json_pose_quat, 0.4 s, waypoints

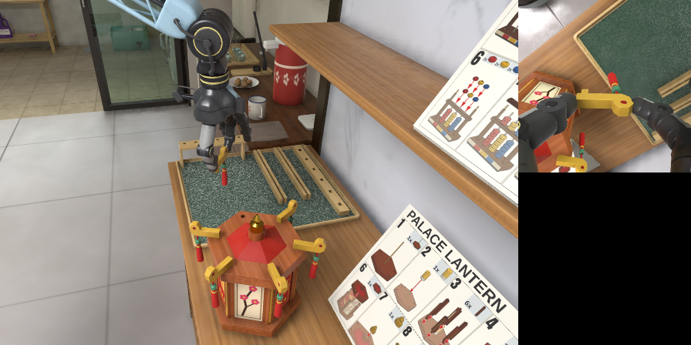R 658 -207 1060, 7 2 -100, 91 42 7, 57, tips 0 -42 176, 30 98 175, 0 38 178, -30 95 176. Base. Camera 174 -806 1533, 59 57 -57, 71 -70 3
{"arm": {"position": [0.658, -0.207, 1.060], "rotation": [0.023, 0.538, 0.842, 0.025], "gripper": 0.057, "thumb": [0.000, -0.042, 0.176], "index": [0.030, 0.098, 0.175], "middle": [0.000, 0.038, 0.178], "ring": [-0.030, 0.095, 0.176]}, "base": [0.000, 0.000, 0.000]}

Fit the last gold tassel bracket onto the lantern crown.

{"arm": {"position": [0.636, -0.277, 1.069], "rotation": [0.011, 0.287, 0.957, 0.032], "gripper": 0.042, "thumb": [0.000, -0.011, 0.167], "middle": [0.000, -0.005, 0.162]}}
